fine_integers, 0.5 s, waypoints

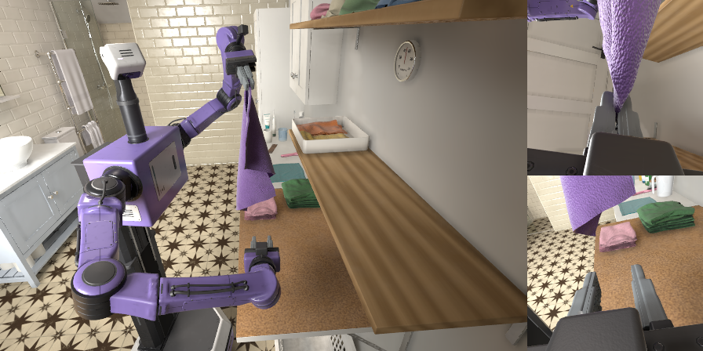R 494 -190 1076, -14 97 -21, 99 15 0, 36. L 444 21 1507, 39 -72 -57, 89 45 5, 7. Base. Camera 597 -817 1647, -12 87 -47, 99 12 -3
49435,-18989,107640,-12384,-14372,-10091,3554,44375,2056,150711,11939,18880,-5708,668,0,0,0

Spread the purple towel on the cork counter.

49427,-18993,107643,-12384,-14373,-10092,3554,44341,2081,150748,11946,18883,-5713,429,8,0,0
